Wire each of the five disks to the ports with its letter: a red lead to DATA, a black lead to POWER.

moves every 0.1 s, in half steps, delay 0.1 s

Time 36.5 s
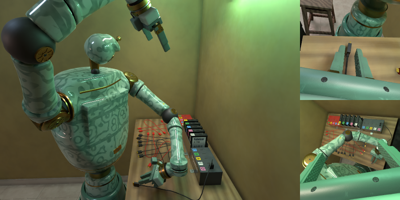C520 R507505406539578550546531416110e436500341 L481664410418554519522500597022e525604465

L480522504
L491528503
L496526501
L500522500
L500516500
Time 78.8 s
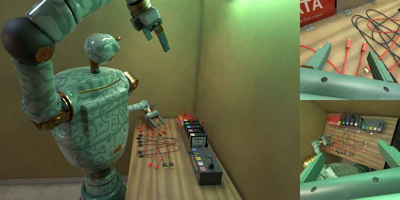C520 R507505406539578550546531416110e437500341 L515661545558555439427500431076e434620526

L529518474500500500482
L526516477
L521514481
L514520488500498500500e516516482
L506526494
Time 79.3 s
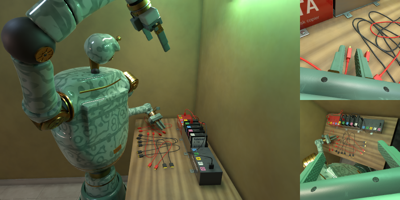C520 R507505406539578549546531416110e437500341 L522666538558555439428500431022e438624523

L501528496
L500522500
L500516500
L500510500
L500506500
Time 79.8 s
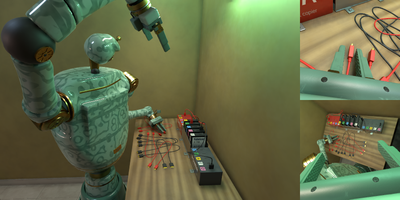C520 R507505406539578549546531416110e437500341 L523672538558555440428500430022e441626521

hold
L499502502500500500500
L499502502500500500479
hold
hold
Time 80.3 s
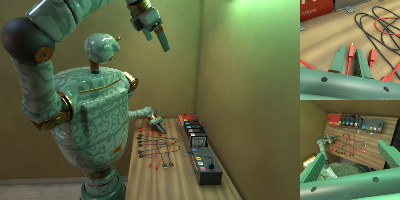C520 R507505406539578550546531416110e437500341 L523673538559554440428500430010e441626521

hold
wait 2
L500478500507504498500
L499454502512508495500
L505438504521514492500e484488512
L512440508526518489500e495490515
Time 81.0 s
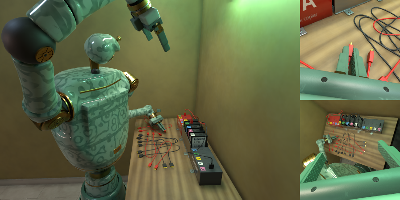C520 R507505406539578549546531416110e437500341 L523670538558556440427503432008e439625522

L520452510529520488500e507494519
L524468512529522488500
L524476512531522489500
L524476512531522487500
L523476514531522487500
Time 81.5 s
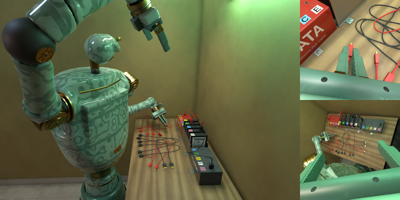C520 R507505406539578549546531416110e437500341 L527658540554565445418525449008e441623527

L523476514529522488500e523498514
L523476514529522488500
L524476512529524488500
L523476514530524491500
L524476512530524491500
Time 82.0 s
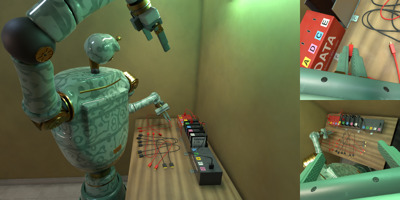C520 R507505406539578549546531416110e437500341 L533652543551573454414545476008e446622531

L523478514529524488500e523498514
L523476514529524488500e524498510
L523476514528524490500e525496514
L524476512530526491500e524494516
L521480513528526490500e523496514
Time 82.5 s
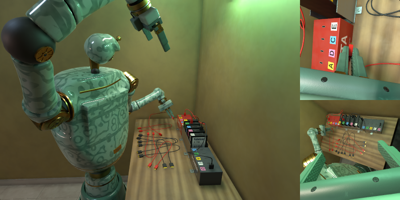C520 R507505406539578549546531416110e436500341 L540645547549579463417555509008e452621535

L521482513528526490500e524496510
L522486515528526492500
L522488515528526492500
L522490515528526492500
L520490515528526492500
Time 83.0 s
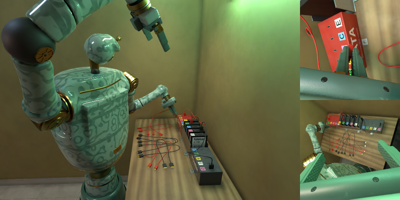C520 R507505406539578549546530416110e437500341 L546641551547584474429554545008e458620538

L520488515528526492500
L520488515528526492500
L522490515528526492500e524502497
L523488514528528492500
L523488514528528492500
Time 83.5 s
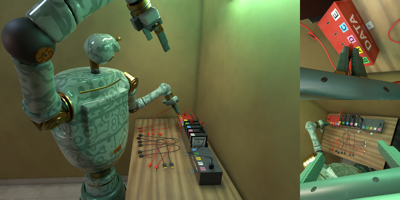C520 R507505406539578549546531416110e437500341 L552638555548586484447543573008e464619539

L521488513527528494500
L520488515527526494500
L520488515527526494500
L523488514527528494500
L523492514527528494500
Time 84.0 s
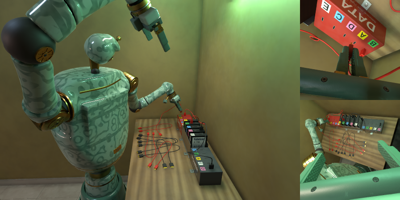C520 R507505406539578549546531416110e437500341 L557636558550586492468527591008e469618540

L530512512527528494500
L537532510525528493500e523514480
L536544505521522494500e522518476
L531544501516514497500e517514480
L517528499509508499500e510508488
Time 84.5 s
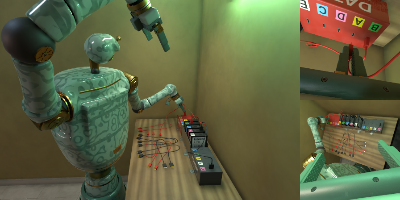C520 R507505406539578549546530416110e436500341 L565639561553585499494505600008e474619538

hold
hold
hold
hold
L499510502500498500500
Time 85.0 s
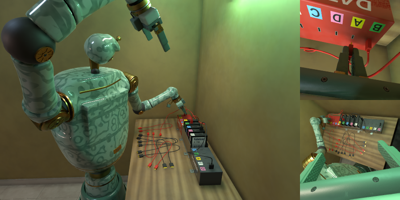C520 R507505406539578549546531416110e437500341 L568644561554584501499500600008e475620536

L501520504
L499522502
L499516502
L498514499
L498516499
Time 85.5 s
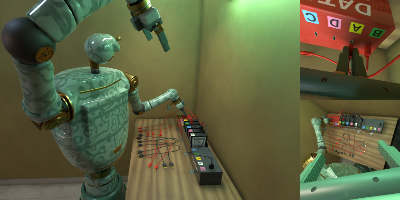C520 R507505406539578549546531416110e437500341 L569648561554584501498500600008e475621535

L500518500
L500522500
L500530500
L500536500
hold
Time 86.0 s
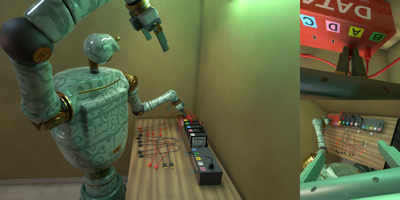C520 R506505406539578550546531416110e437500341 L568650561555583502498499600008e474622534

hold
hold
L500524500
L500512500
L500500500
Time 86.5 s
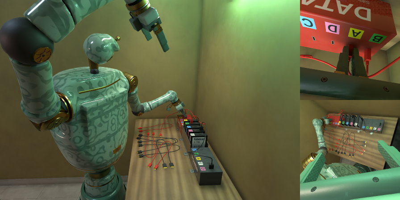C520 R506505406539578550546531416110e437500341 L568651561555583502498499600008e474622534

L500498500
hold
hold
hold
hold
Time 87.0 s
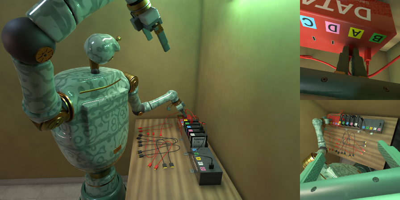C520 R507505406539578549546531416110e437500341 L568651561554584501498500600008e474622535

L500498500500500500511
hold
hold
hold
L494490500
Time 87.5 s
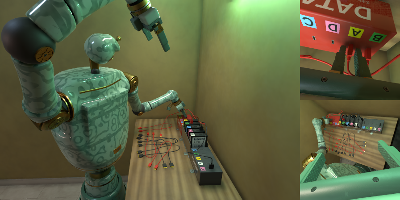C520 R507505406539578549546531416110e437500341 L569650561553585501498500600019e474622535

L481470500
L462446501
L444430499500500506500e467484523
L425436499499498516500
L410460501497498529500
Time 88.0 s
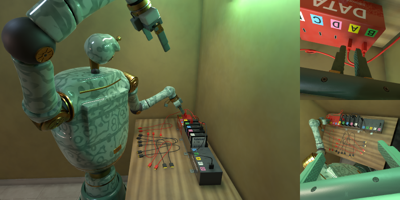C520 R507505406539578550546531416110e437500341 L561641561552585502498500600019e469620538

L399486502495498536500
L395502500496496539500
L398514499496496541500
L403522501496496541500e456454532
L408530500496494541500e462458526
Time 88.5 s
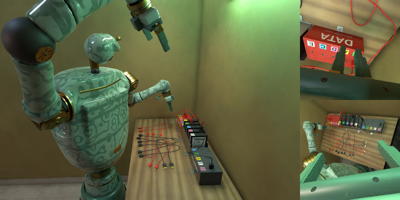C520 R507505406539578550546531416110e437500341 L536637561525597500494501600019e456608549

L406534500496492541500e459456523
L404534499496490539500e462454521
L408530500494488538500e469456519
L421524498494488538500
L439516500494492540500
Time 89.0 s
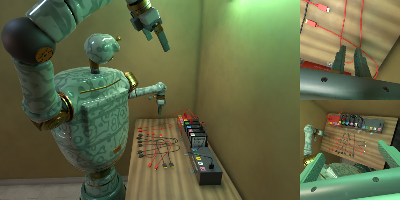C520 R507505406539578550546531416110e437500341 L512645561492600497486502599019e446598554

L454512498492494539500
L461508498492494537500
L465508499492494537540
L467512498492496537540
L469518499492498537540e552478514
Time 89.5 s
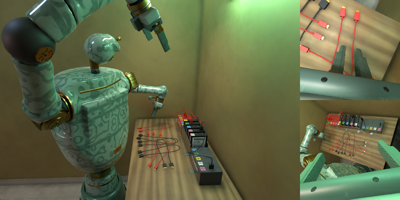C520 R507505406539578550546531416110e437500341 L500648560459590489479502598033e452584562

L469526499492498537517e554488509
L470530497490498537500e560498504
L470530497490498537500e563500501
L471530497492498537500e564508495
L473528498492498537500e566516489
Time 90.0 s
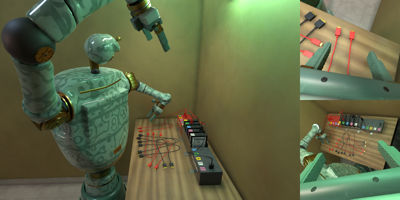C520 R507505406539578549546530416110e437500341 L492654560433572482476502597076e467581564

L475526500494498534500
L481520500496498526500
L487512500497500516500
L494504500498500508500
hold
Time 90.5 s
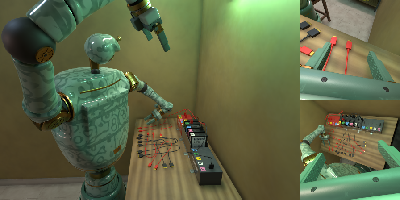C520 R507505406539578549546530416110e437500341 L486661559416549477474500597076e481586561

hold
hold
L489508496501500498460
L477516493501500498460
L465522491500500500460
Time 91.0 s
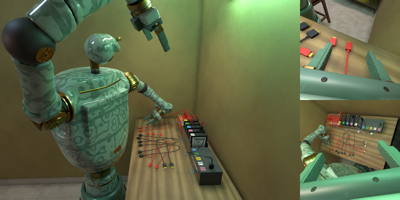C520 R507505406539578550546531416110e437500341 L484662559415547477474500597055e480587561

L463524490502500501488
L461524490
L463524490
L475528494
L487528496
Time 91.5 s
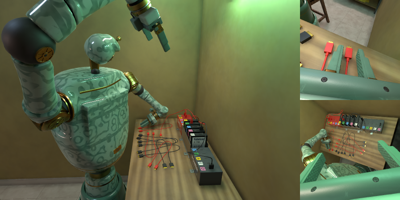C520 R507505406539578550546531416110e437500341 L475669557415547477474499596028e473590560

L496522499
L500514500e495518490
hold
L500504500501500498472
hold
